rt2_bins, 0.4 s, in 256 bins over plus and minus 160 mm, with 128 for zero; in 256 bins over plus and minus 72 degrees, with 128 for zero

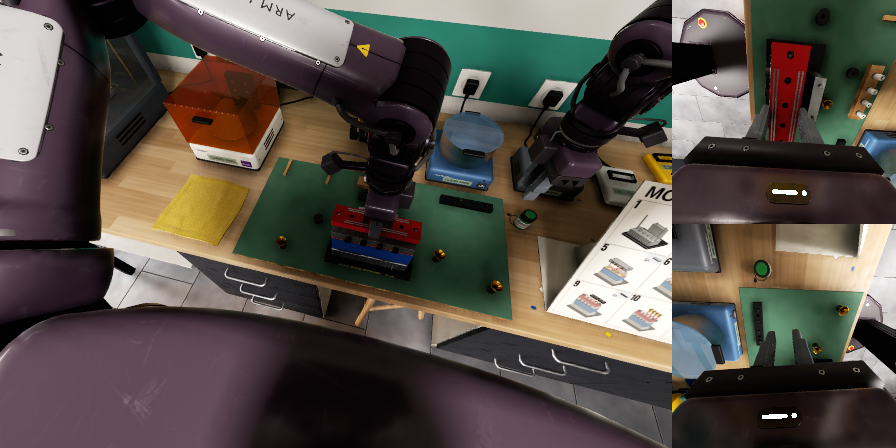R 530 -266 945, 0 0 -100, -99 -13 0, 24. L 400 6 918, 0 0 -100, 100 0 0, 39. Base. Camera 121 15 1360, 50 13 -86, 24 -97 0

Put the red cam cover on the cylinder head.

0 128 128 128 128 128 128 200 128 128 115 128 128 128 187 128 128 128
